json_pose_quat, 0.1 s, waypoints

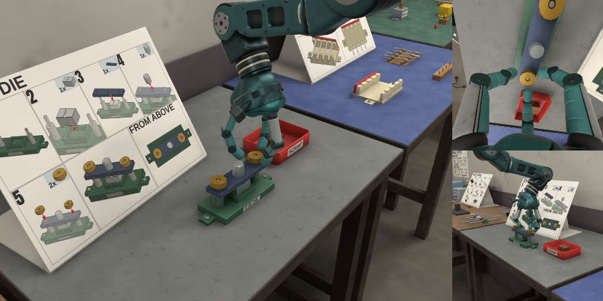R 468 72 83, 0 0 -100, 100 0 0, 42, tips 0 -30 153, 26 15 153, -25 15 152. Base. Camera -129 558 549, 70 -49 -52, -57 -82 0
{"arm": {"position": [0.468, 0.072, 0.083], "rotation": [0.001, 0.709, 0.705, 0.003], "gripper": 0.042, "thumb": [0.000, -0.030, 0.153], "index": [0.026, 0.015, 0.153], "middle": [-0.025, 0.015, 0.152]}, "base": [0.000, 0.000, 0.000]}

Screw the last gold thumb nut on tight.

{"arm": {"position": [0.469, 0.072, 0.082], "rotation": [0.000, 0.452, 0.892, 0.001], "gripper": 0.043, "thumb": [0.000, -0.029, 0.153], "middle": [-0.025, 0.014, 0.152]}}
